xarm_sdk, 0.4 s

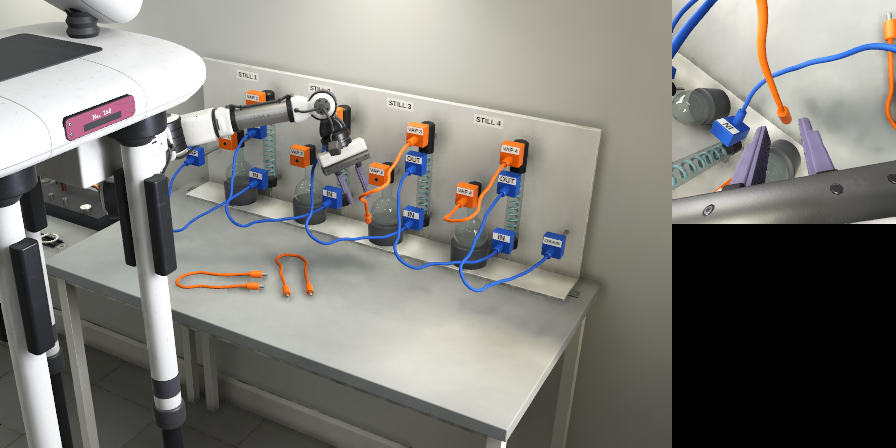R 766 -187 180, 1 -43 -90, -66 67 -33, 32. Base. Camera -814 -1066 999, 77 46 -44, 51 -86 1
arm.set_servo_cartesian([766.3, -187.0, 179.6, -160.0, -16.4, -141.3])
arm.set_gripper_position(246)
base.move(0.0, 0.0, 0.0)

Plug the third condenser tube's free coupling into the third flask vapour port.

arm.set_servo_cartesian([766.4, -200.0, 154.1, -161.2, -14.9, -139.6])
base.move(-0.2, 0.1, 0.0)
